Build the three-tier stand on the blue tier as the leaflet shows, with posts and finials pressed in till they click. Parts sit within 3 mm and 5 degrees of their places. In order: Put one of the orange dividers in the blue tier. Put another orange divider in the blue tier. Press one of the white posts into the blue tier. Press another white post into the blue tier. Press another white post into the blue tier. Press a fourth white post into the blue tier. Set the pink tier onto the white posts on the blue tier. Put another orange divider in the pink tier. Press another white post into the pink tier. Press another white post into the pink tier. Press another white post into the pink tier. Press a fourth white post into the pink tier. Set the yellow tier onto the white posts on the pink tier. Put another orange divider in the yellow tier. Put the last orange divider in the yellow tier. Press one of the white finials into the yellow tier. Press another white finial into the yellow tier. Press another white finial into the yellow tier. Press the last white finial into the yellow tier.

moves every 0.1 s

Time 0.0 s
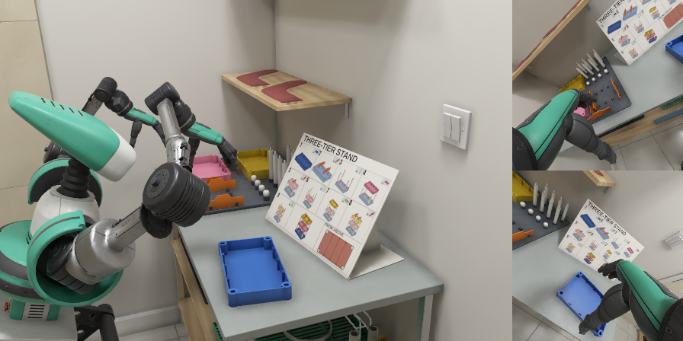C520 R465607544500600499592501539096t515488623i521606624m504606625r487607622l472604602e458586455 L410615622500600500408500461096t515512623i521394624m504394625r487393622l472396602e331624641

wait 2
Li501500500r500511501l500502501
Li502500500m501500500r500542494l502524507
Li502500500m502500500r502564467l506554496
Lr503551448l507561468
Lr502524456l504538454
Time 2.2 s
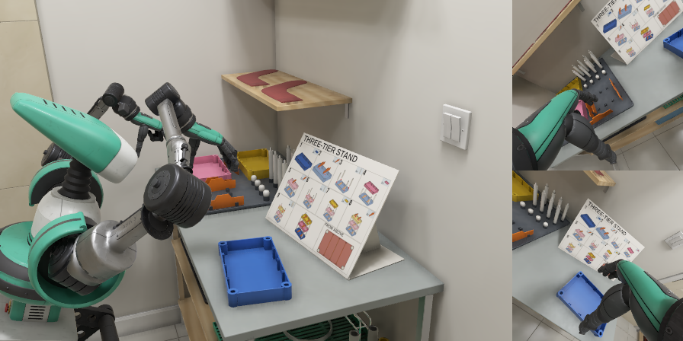C520 R465607544500600499592501539096t515488623i521606624m504606625r487607622l472604602e458587455 L414621627500600501405501469096t515512623i523394624m506394625r490460566l478461560e329628641

L509511507501506499500e500509501
Re499497498 L510513506500507499500e501510500
L512515506500507499500e503512500
L514513505501508498500e504513501
L515518503501509498500e506515501
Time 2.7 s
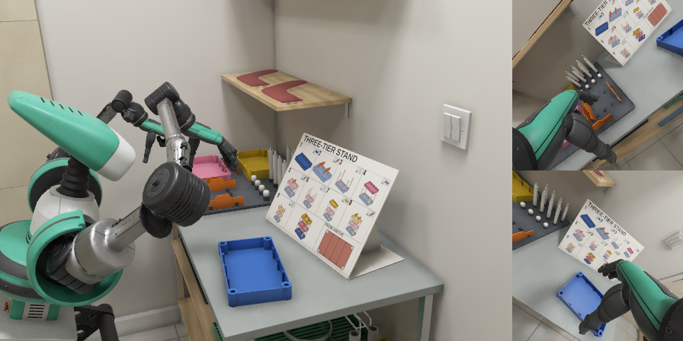C520 R465607544500600499592501539096t515488623i521606624m504606625r487607622l472604602e458586455 L419627631502600502402503481096t515512623i523394624m506394625r490460566l478461560e331633641

L516516501501510498500e506513501
L517516500502510498500e508511501
L518515497502511498500e510511502
L520516495502511497500e512512502
L521516493502512497500e513512502
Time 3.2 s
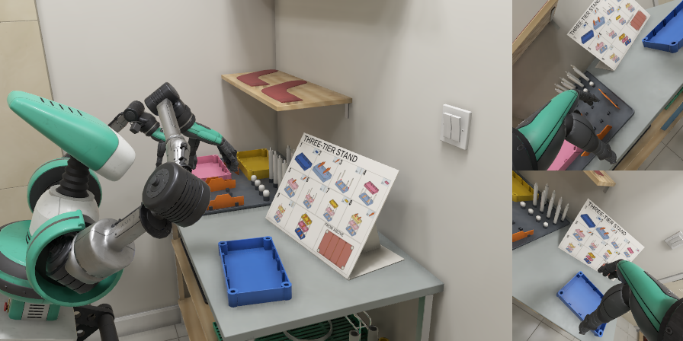C520 R465607544500600499592501539096t515488623i521606624m504606625r487607622l472604602e458586455 L429636630506600504400506500096t515512623i523394624m506394625r490460566l478461560e335639642

L522515491503512497500e514511502
L521514489504512497500e515509502
L521512488504512497500e515507503
L520512487504512498500e516507503
L520511487504512498500e517506502
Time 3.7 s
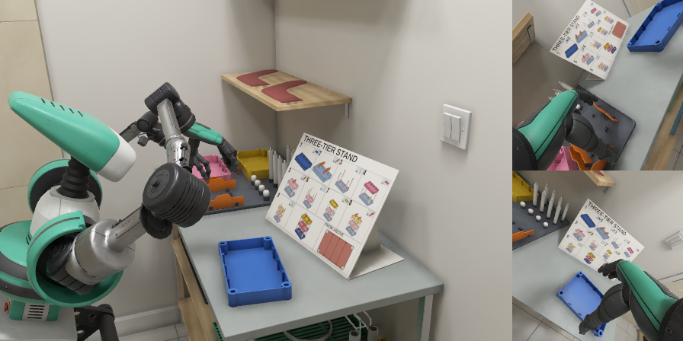C520 R465607544499600499592501539096t515488623i521606624m504606625r487607622l472604602e458587455 L439643625511599509403509522096t515512623i523394624m506394625r490460566l478461560e342643644

L519509487505511497500e515504501
L516509486505510497500e513502501
L514509486504509498500e511501502
L514507488504509498500e510499502
L512506490504508499500e510498501
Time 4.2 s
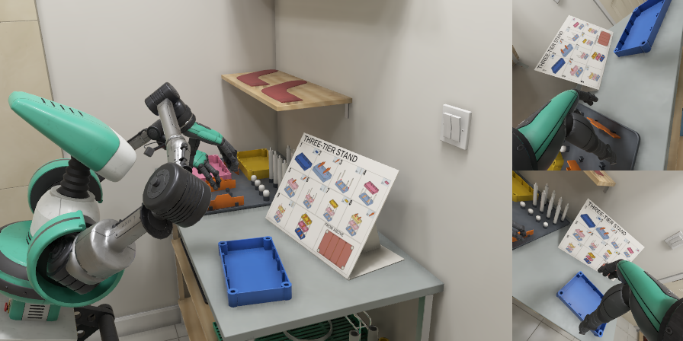C520 R465607544499600499592501539096t515488623i521606624m504606625r487607622l472604602e458586455 L448648619516598515409509539096t515512623i523394624m506394625r490460566l478461560e349644645

L510504491504507499500e508498501
L507503492503505499500e506498501
L506504493502504499500e504499501
R500499500 L505502495502503499500e503499501
L503500497501502499500
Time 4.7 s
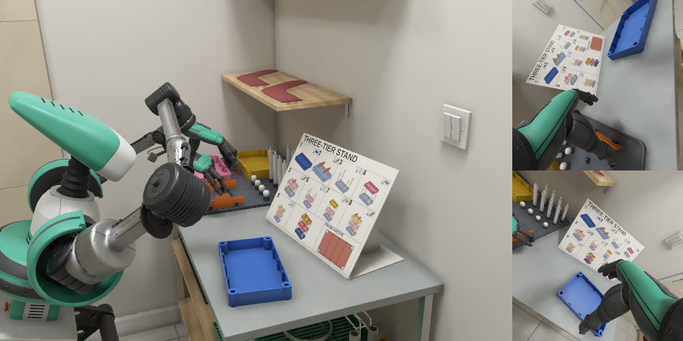C520 R465607544499600499592501539096t515488623i521606624m504606625r487607622l472604602e458586455 L452650615519596518413508548096t515512623i523394624m506394625r490460566l478461560e353643645

hold
hold
hold
hold
R499501500501500501500
R498502502503501503500
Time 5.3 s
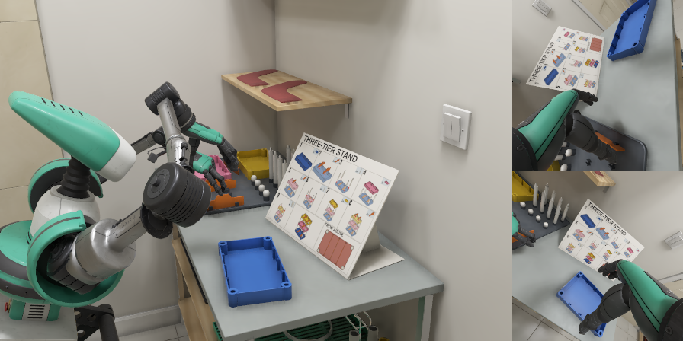C520 R464607544499600500592501539096t515488623i521606624m504606625r487607622l472604602e458586455 L452649615520596518413509549096t515512623i523394624m506394625r490460566l478461560e353643645

R496504505506502507500
R494505509510504511500e503505496 L500500500
R491507512514505516500e503507493
R488506514517508521500e504510492
R485505516519510526500e506514491
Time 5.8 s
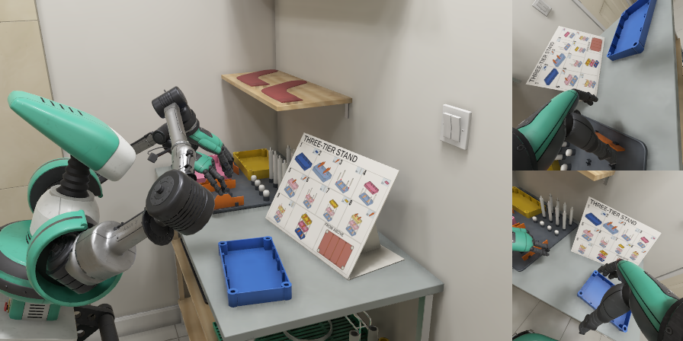C520 R460610550478595520593515533096t515488623i521606624m504606625r487607622l472604602e460590453 L452650615520596518413509549096t515512623i523394624m506394625r490460566l478461560e353643645

R484502518521513531500e507517490
R483497519523516537500e507520486
R485491518523519543500e506521485
R488483516523521549500e505523483
R494477514522524554500e504524483
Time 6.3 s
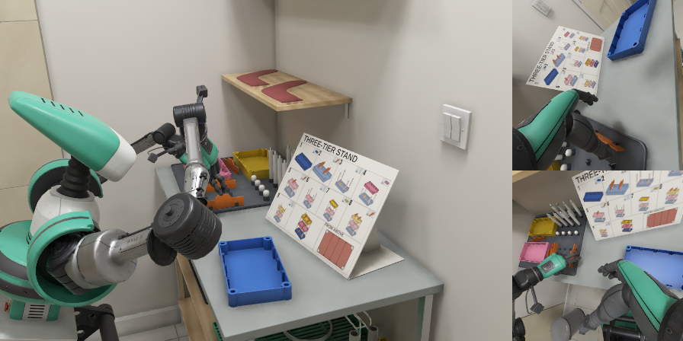C520 R450606561439549563574564521096t515488623i521606624m504606625r487607622l472604602e463599446 L453650615520596518413509549096t515512623i523394624m506394625r490460566l478461560e353643645

R502472511520525560500e503525483
R512468507518526565500
R524468501516526569500
R535470495515525573500
R546474489514523576500
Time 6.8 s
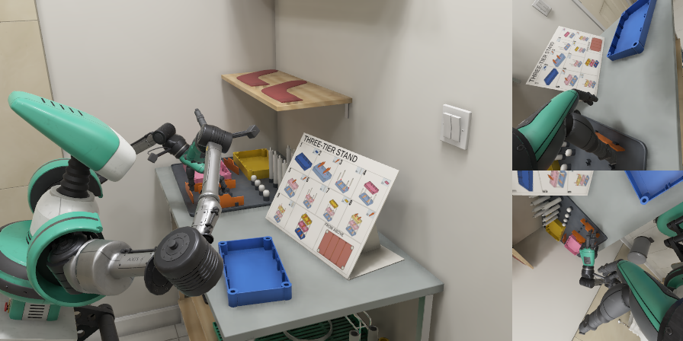C520 R457589565465471589494596528096t515488623i521606624m504606625r487607622l472604602e463612437 L453650615520596518413509549096t515512623i523394624m506394625r490460566l478461560e353643645

R556482484514521577500
R562492478514519578500
R565502473515517577500
R565511469516516575500
R563520467518515572500
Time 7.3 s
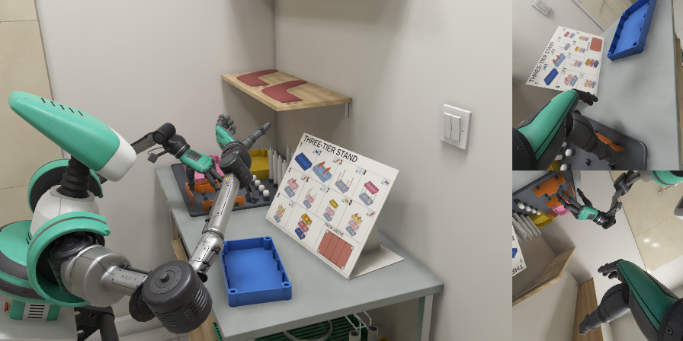C520 R494585553560471574423503563096t515488623i521606624m504606625r487607622l472604602e459622427 L453650615520596518413509549096t515512623i523394624m506394625r490460566l478461560e353643645

R559528465519514568500
R553534463520514563500e487517484
R546537463521515558500e487512486
R538538464521515552500
R532537466519514546500
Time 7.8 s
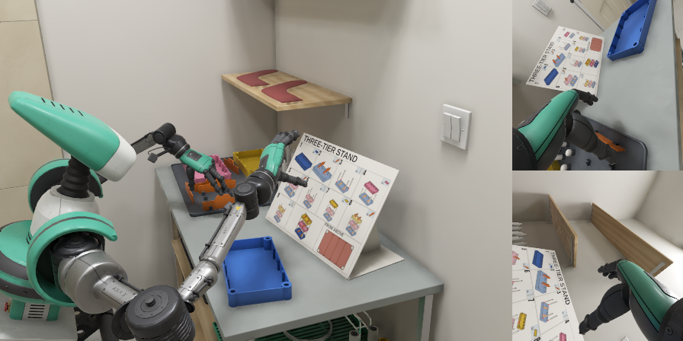C520 R520604535577530556486422561096t515488623i521606624m504606625r487607622l472604602e452628419 L453649615520596518413509549096t515512623i523394624m506394625r490460566l478461560e353643645

R525537469517513540500
R519533472515513533500
R514528476513512527500
R510521482510509521500
R507515487507507514500
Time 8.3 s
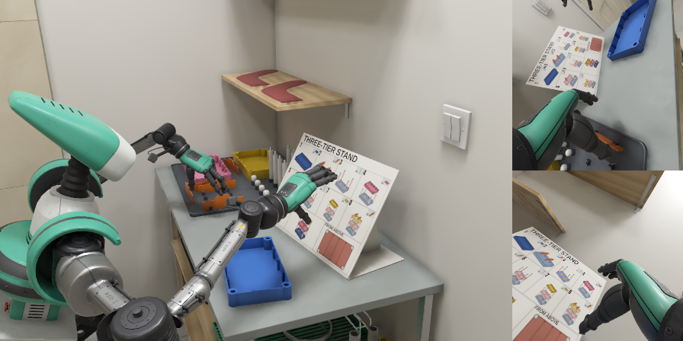C520 R529621521563557552544418536096t515488623i521606624m504606625r487607622l472604602e447630415 L453650615520596518413509549096t515512623i523394624m506394625r490460566l478461560e353643645

R504509492504504508500
R501504496
R500500499500501501500
hold
hold
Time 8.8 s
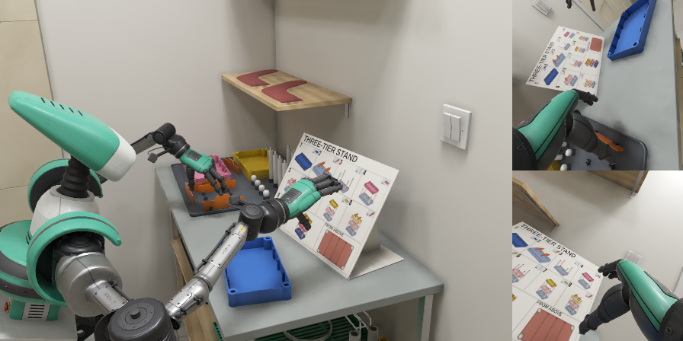C520 R530624519561560552552420531096t515488623i521606624m504606625r487607622l472604602e447630414 L453650615520596518413509549096t515512623i523394624m506394625r490460566l478461560e353643645

L500498502500503500500t500498501i501505501m500502500
L501496504501507500500t500493501i501511501m500508500
L504493508502512500500t500489501i500514501m500512500
L505491511502516500500t500488501i500512500m500512500
L506490512502518501500t500488500i500511500m500512500
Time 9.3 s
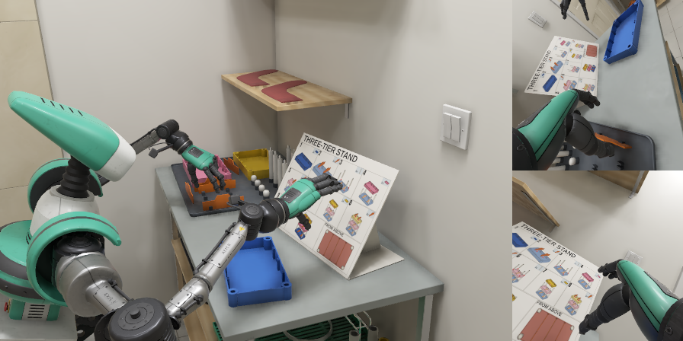C520 R530624519561560552552420532096t515488623i521606624m504606625r487607622l472604602e447630414 L454647618522596517422507562079t515501624i524409626m506405625r490460566l478461560e356644645

L506490513502519501500t500488500i500511500m500512500
L507494513502520500500t500488500i500512500m500512500
L507500513502520500500t500488500i500512500m500512500
R499500500 L506507513502519501500t500489500i500512500m500512500
L506512514503519501500t500490500i500513500m500512500
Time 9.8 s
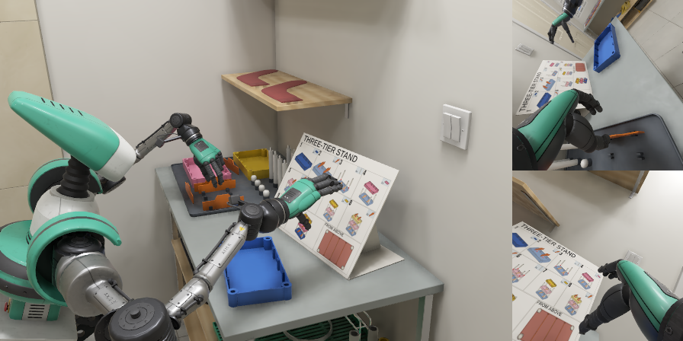C520 R530624519561560552552420532096t515488623i521606624m504606625r487607622l472604602e447630414 L457646625526596512447504585043t515484625i524427626m506424625r490460566l478461560e366646644

L506513513503519500500t500490500i500506500m500512500
L506513512502518500500t500490500i500506500m500505500
L505511509501514500500t500491500m500505500
L503507506501509500500t500496500m500503500
L501503503t500498499i500502499m500502499
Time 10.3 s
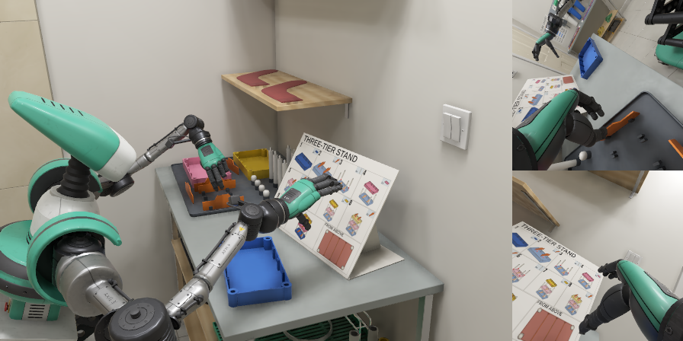C520 R530624519561560552552420532096t515488623i521606624m504606625r487607622l472604602e447630414 L460652630529596508472501596019t515470625i524437626m506436626r490460566l478461560e373648642

Lt500492497i499505498m500505498r500500498l501500498
Lt500499500i500499500m500501500r500501500l501500500
Li500498501r500500501
Lr500500501l500500501
hold
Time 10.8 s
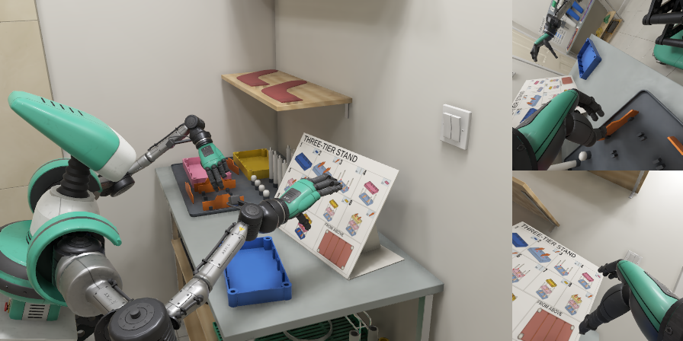C520 R530624519561560552552420532096t515488623i521606624m504606625r487607622l472604602e447630414 L460652630529596508472500596017t515469624i524437626m506438625r490460566l479461560e373648642

hold
L501502501
L502505503501500500500
L503510504
L504514503
L505517502
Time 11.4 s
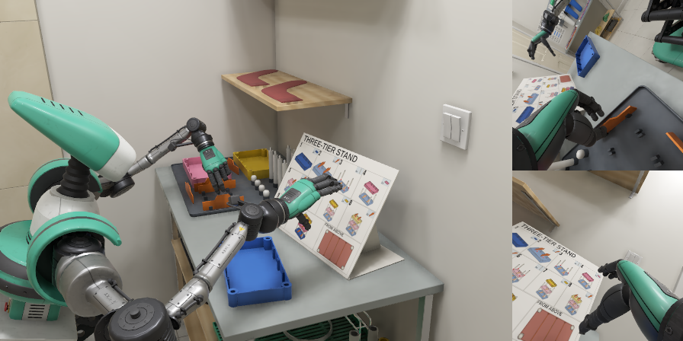C520 R530624519561560552552420532096t515488623i521606624m504606625r487607622l472604602e447630414 L461656632528595509472499596017t515469624i524437626m506438625r490460566l479461560e373649642

L505516502
L504513502
L502509501
L501504500
hold
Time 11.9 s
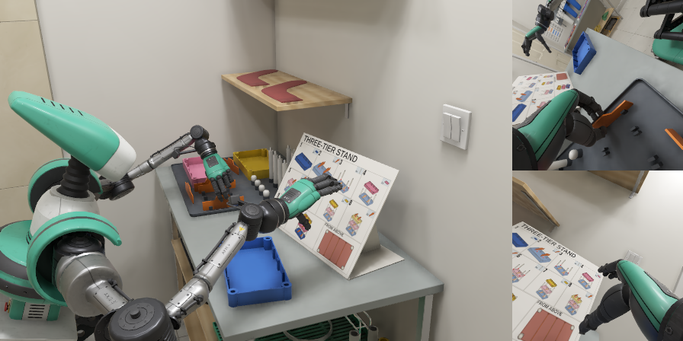C520 R530624519561560552552420532096t515488623i521606624m504606625r487607622l472604602e447630414 L463662633528595509472499596017t515469624i524437626m506438625r490460566l479461560e373651641

hold
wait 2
Lt500494500i500506500m500505500
hold
Li500507500m500505500
Lt500495500i500507500m500505500
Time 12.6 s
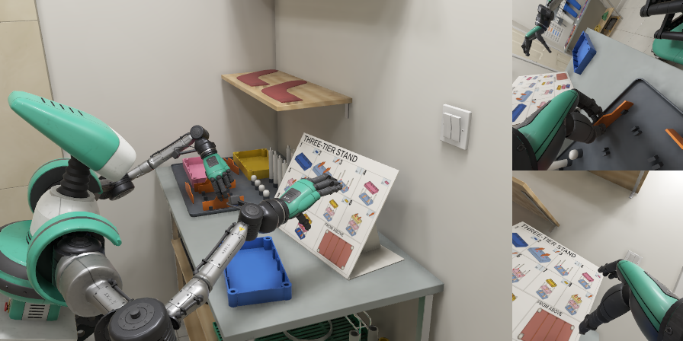C520 R530624519561560552552420532096t515488623i521606624m504606625r487607622l472604602e447630414 L463662632529595509472499596006t515464624i524443626m506443625r490460566l479461560e373651641

Lt500496500i500507500m500505500
Lt500495500i500504499m500505500
Lm500501500
Lt500495498i499506498m500502499r500500499l500500499
Lt501490496i498506497m500503497r500500497l500500497
Lt501489495i498507497m500504497l501500497
Lt501489496r500500497
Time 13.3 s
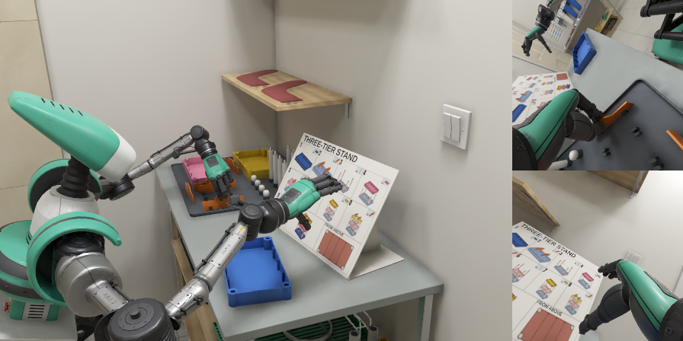C520 R530624519561560552552420532096t515488623i521606624m504606625r487607622l472604602e447630414 L463662632528595509472500596000t515461624i524448626m506447624r490460564l479461557e373651641

R498498501499499501500t500505501i500495501m500494500r500494500l500496502 L499499501i499506498m500503499r500500497l501499497
R495495501497498502500t500511501i500489501m500489500r500489500l500492504 L499497502m500502499
R491491502494496504500t500511501i500488501m500488500r500488500l500492504 L499492502r500500497
R485486503490493506500t500512500i500488500m500488500r500488500 L499487502r500500497l500500498
R480482505488491508500t500512500i500489500m500488500r500488500l501494503 L500481501
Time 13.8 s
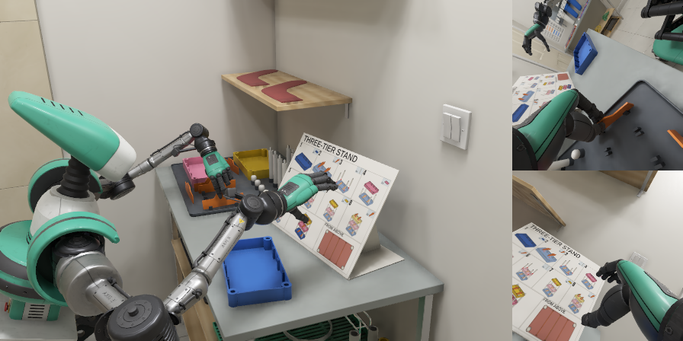C520 R527621520555567550554426541077t515500624i521592626m504593625r488593622l472596606e447628414 L463659633528595509472500596000t515462624i524448626m506447624r490460560l479460554e374650641

R477480505487490509500t500512500i500489500m500488500r500488500l501490503 L500478500r500499497l500500498
R476483506486489510500t500513500i500489500m500488500r500488500l500486502 L499474497499499501500
R476487506486489510500t500511500i500488500m500488500r500488500l500486501 L497472492497497501500i499503498m499504498l500499498
R476496506486489510500t500510500i500488500m500488500r500488500l500489500 L493470483495494502500
R477509506486490510500t500509500i500494500m500495500r500495500l500495500e508492509 L489470474492491503500i499502499r500499499l500499499e495493503
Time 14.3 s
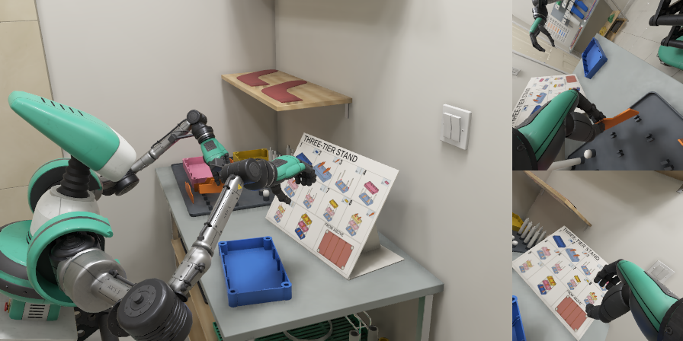C520 R514615522534586539555448566041t515518624i521574626m504574625r488574622l473578609e452623419 L462646629527596506468503595000t514461624i524450626m506446625r490459557l478459551e378646642

R478521506486490510500t500502500i500496500m500495500r500496500l500496500 L486469468489488503500
R478529506486490510500t500503500l500496500 L485469465488487503500
R479533506486490509500i500497500m500498500 L484470463487486503500t503489497r499498499l500499500
R480532506487491509500t500509498i500494499m500498499 L485470463487486504500
R483527505489492508500t500502500i500499500m500499500 L485470464487487504500
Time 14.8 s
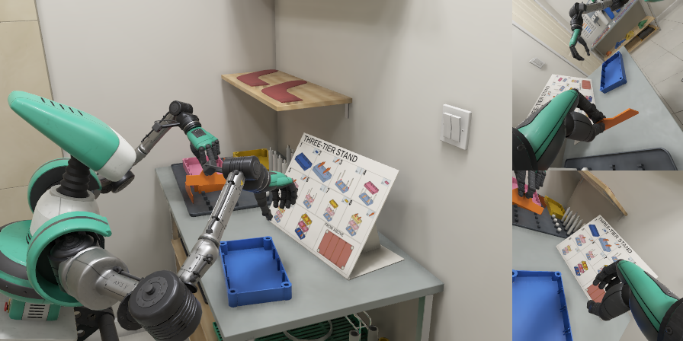C520 R504628524515596523549473583031t515523624i521569626m504569625r488570622l472572609e455623423 L455632613522597493449517584000t514461624i523450626m506446625r490458556l478458551e373644643

R487519503492494506500i500502500m500501500 L485471465487487503500
R492511502495497504500t500497501i500503500m500501500 L487475471489489503500
R496504501 L490482479492492502500
L494490488495496501500
L498496495
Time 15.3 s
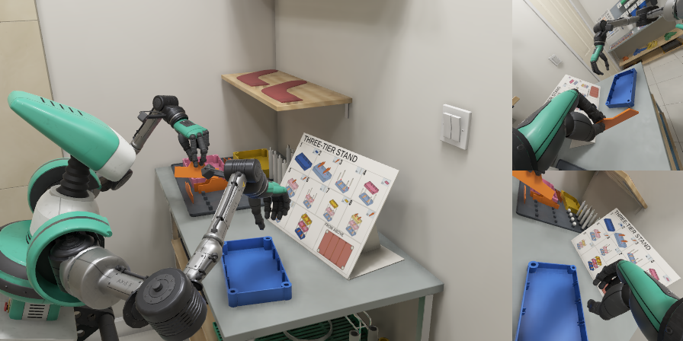C520 R498635525507599513544485588029t515525624i521569625m504569625r488570622l472572609e457623425 L449620597520596480433529569000t514461625i524450626m506446625r490457556l478458551e372642644

hold
L500500500
hold
R500498499 L499498500
R499493499e499496500 L499493499e499495499
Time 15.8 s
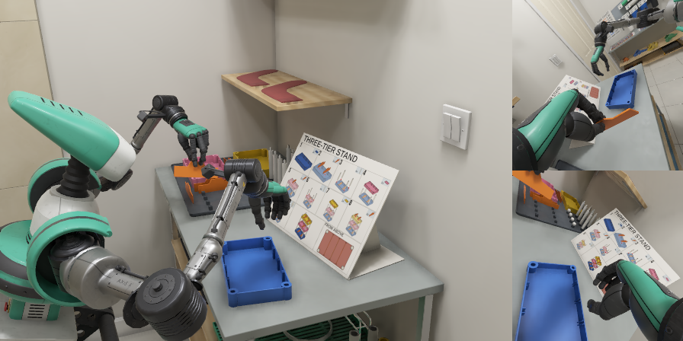C520 R499635525507599513545485588029t515525624i521569625m504569625r488570622l472572609e457623425 L449619597520596479433529568000t514461625i524450626m506446625r490457556l478458551e372642644

R499487499500500499500e499493501 L498488499e499490497
R498481500e498488502 L498482499500500499500t504488496e498484495
R498479499e497484502 L498479499e498481494
R498474500e497481503 L499474500e499477493
R499471500e497480505 L499471500501500500500e501474493
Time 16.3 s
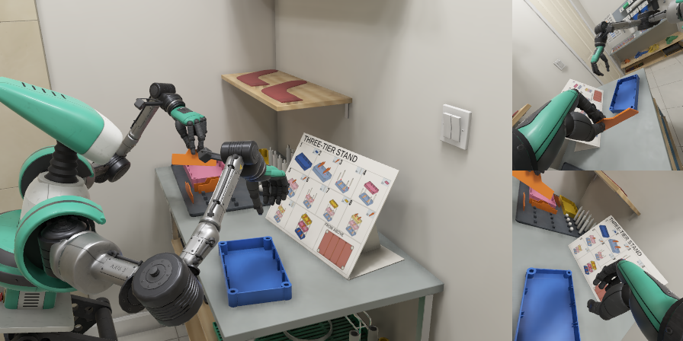C520 R498623525508599514544485588029t515525624i521569625m504569625r488570622l472572609e456616426 L448608596521595479434530569000t515461625i524449626m506446625r490457556l478458551e372634641

R500473500e497480504 L499472500e500474493
R500476500501500499500e496480502 L500477500e497476494
R500479500e495480502 L500479500e496478494
R500478500500500500500e495479502 L500478500e496477494
R500477500e496478503 L500477500e496476494
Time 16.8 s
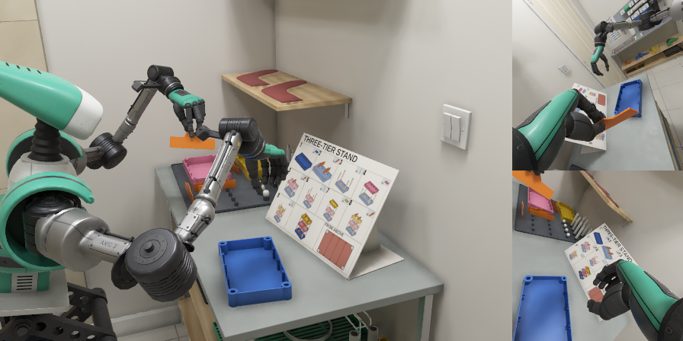C520 R498611525508599514544484588029t515525624i521569625m504569625r488570622l472572609e454606428 L448596596521596480434529569000t515461625i524449626m506446625r490457556l478458551e371621638

R500478500e496479503 L500478499e496476495
R500479500e496480503 L500479500e496478495
R500479500e496480503 L500479500e497478495
R500479500e496480503 L500479500e497478495
R500479500e496481503 L500479500e498478495
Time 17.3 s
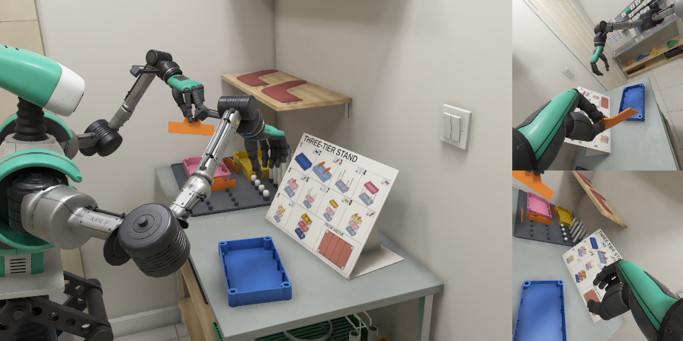C520 R498600525508599514544484588029t515525624i521569625m504569625r488570622l472572609e452595429 L448585596521596480434529569000t515461625i524449626m506446625r490457556l478458551e370609635

R500480500e496481503 L500479500e497479495
R500480500e496481503 L500479500e497478495
R500479500e496480503 L501479500e497478495
R500478500500500500500e497480504 L501478500e498477495
R500478500e497481505 L500478500e499478495
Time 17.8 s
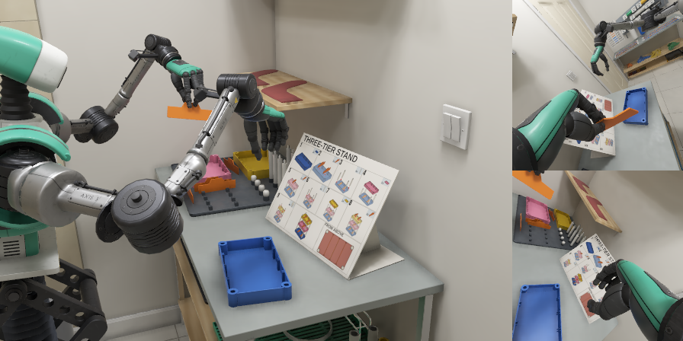C520 R498589525508599514544484588029t515525624i521569625m504569625r488570622l472572609e450585431 L448574596521596480434529569000t515461625i524449626m506446625r490457556l478458551e369597633

R500478501e497481504 L500479500e499478495
R501479500e497481504 L500479500e499478495
R501479500e498482505 L501479500499499501500e499478495
R500480500500500501500e498483505 L501480501e499479495
R500484500e497485504 L500483500e498481496
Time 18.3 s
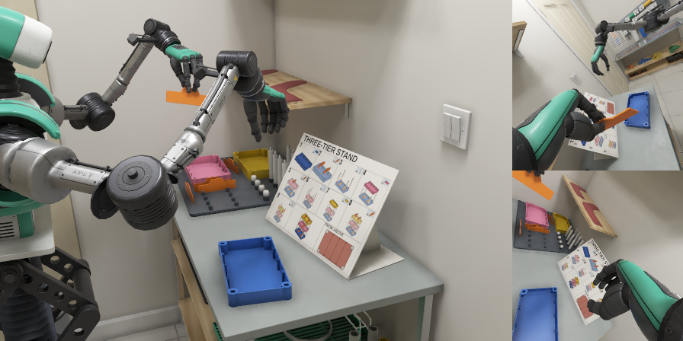C520 R498578525507599514544485588029t515525624i521569625m504569625r488570622l472572609e449576433 L449563597521596479433529568000t515461624i524449626m506446625r490457556l478458551e368586630

R500489501e497489503 L500488500e498485496
R501493500e499496504 L501494500e500492497
R501498500e500502504 Le502498498
hold
hold
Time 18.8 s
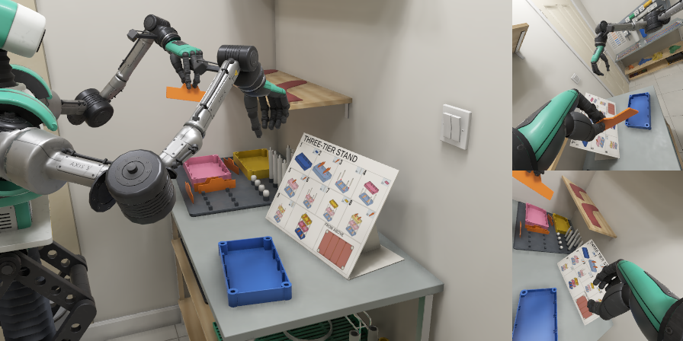C520 R499577525507599513544485588029t515525624i521569625m504569625r488570622l472572609e448574435 L449561597520596479433529568000t515461624i524449626m506446625r490457556l478458551e368583629

hold
hold
Li500501499 B501501497
B505505485
B510511468
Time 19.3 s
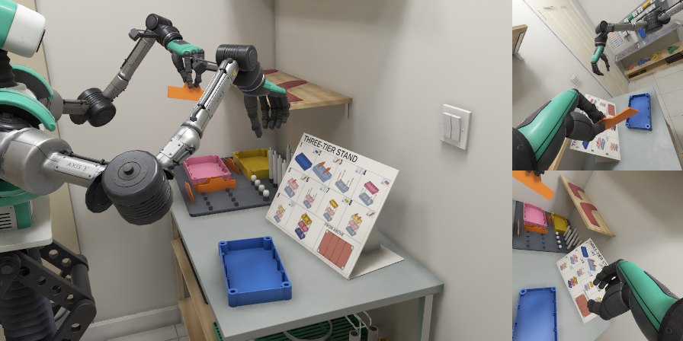C520 R499576522507599514547485587029t515525624i521569625m504569625r488570622l472572609e447574434 L451561595520596479435529570000t515461624i524449626m506446625r490457556l478458551e370583630

B516516451
B520519440
B521520436
B519518441
B516515452
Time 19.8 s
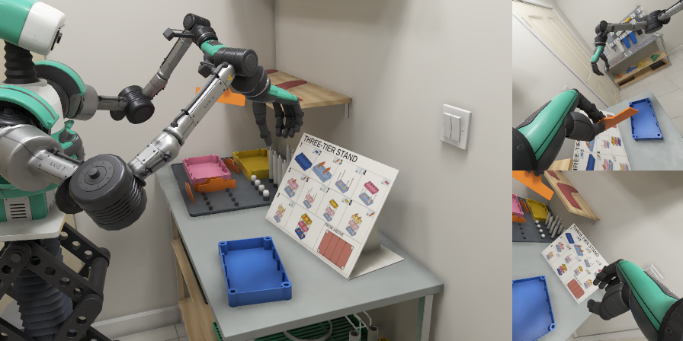C520 R505576506510599511563485576029t515525624i521569625m504569625r488570622l472572609e436574429 L473561587515596475450529582000t515461624i524449626m506446625r490457556l478458551e399582636

B510510469
hold
hold
hold
hold
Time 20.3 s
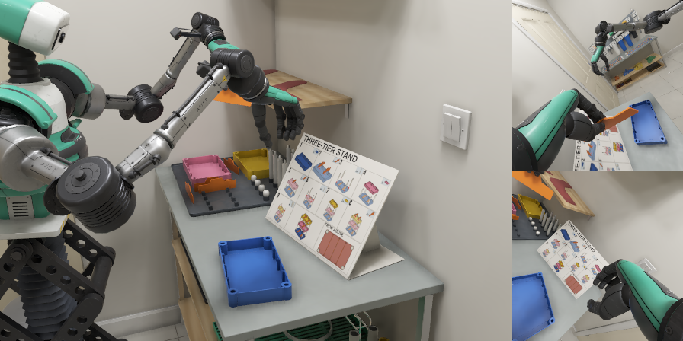C520 R505576501510599511566485573030t515525624i521569625m504569625r488570622l472572609e433574428 L476561584514596474453529583000t515461624i524449626m506446625r490457556l478458551e407582636

hold
L502507495501500500500
L502515488501501499500
L503526477503501498500
L505535469504502498500
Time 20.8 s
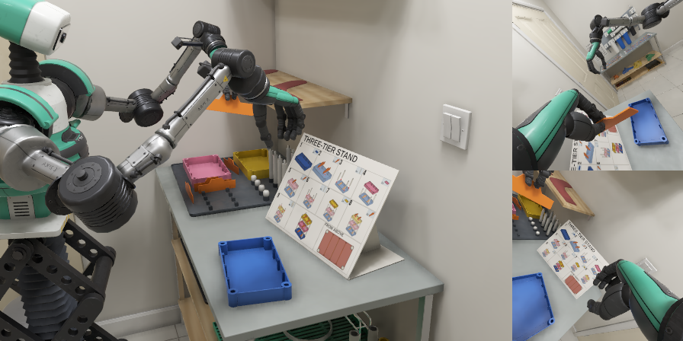C520 R505576502510599511566485573030t515525624i521569625m504569625r488570622l472572609e433574428 L477569578516596477455527585000t515461624i524449626m506446625r490457556l478458551e406585636

L506542464504502498500
L507544463504502497500
L506545463504502497500
L506545463505502497500
L506544463505502497500
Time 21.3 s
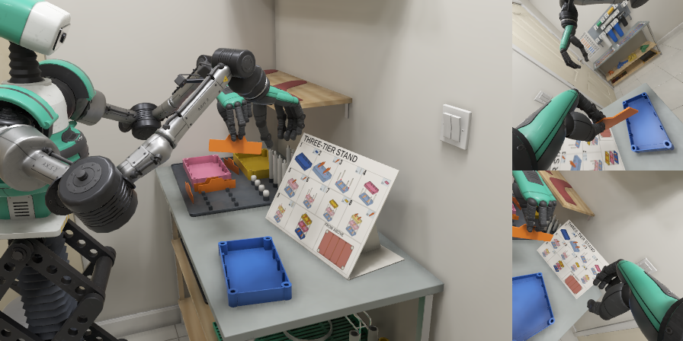C520 R505576502510599511566485573030t515525624i521569625m504569625r488570622l472572609e433574428 L481592559519597484459522589000t515461624i524449626m506446625r490457556l478458551e407595630

L506544463504502496500
L506545463504502497500
L506545463504502497500
L507544463505502497500
L506545463505502497500
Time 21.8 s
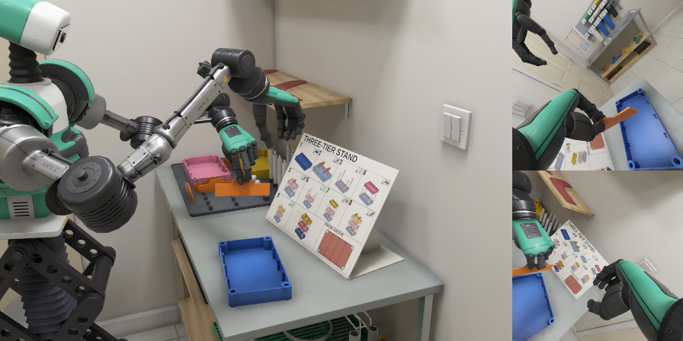C520 R505576502510599511566485573030t515525624i521569625m504569625r488570622l472572609e433574428 L484613542522597490463518591000t515461624i524449626m506446625r490457556l478458551e409603620

L506545463505502497500
L506545463504502497500
L507544463504501496500
L506545463504501496500
L506544464504502497500
